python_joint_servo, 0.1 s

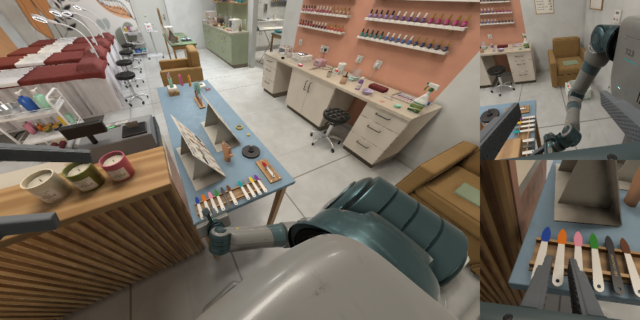R joints 6 25 -56 121 -31 -85 -110, 497 -145 57, 77 -16 -61, -20 -98 0, 25. L joints 55 35 -18 125 -55 82 -15, 399 78 576, -31 -89 -35, -95 29 10, 128. Torso joints 854. Base. Camera 119 -48 780, 55 -42 -72, -60 -80 0
right.servo_j([0.096, 0.430, -0.974, 2.115, -0.541, -1.487, -1.924])
right.gripper.move(0.025)
left.servo_j([0.964, 0.609, -0.320, 2.176, -0.951, 1.439, -0.258])
left.gripper.move(0.128)
torso.move(0.854)
base.move(0.000, 0.000, 0.000)

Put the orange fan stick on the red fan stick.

right.servo_j([0.096, 0.431, -0.974, 2.105, -0.541, -1.477, -1.918])
